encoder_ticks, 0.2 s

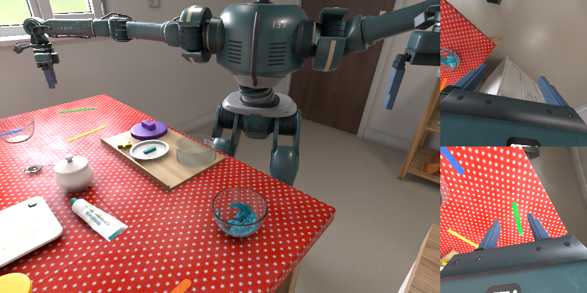R joints 86 104 -84 40 -91 92 -9, 115 -811 878, 1 0 -100, -81 -59 -1, 58. L joints 135 59 -122 95 112 -97 30, 445 354 1021, 0 0 -100, 0 100 0, 110. Torso joints 295. Base. Camera 983 105 1196, -84 -21 -50, -25 97 0
3027,3228,1092,2508,1018,3095,1945,58,3587,2725,664,3123,3322,944,2392,110,295,0,0,2048

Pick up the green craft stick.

3021,3210,1098,2472,1012,3091,1945,58,3587,2725,664,3123,3322,944,2392,110,295,0,0,2048
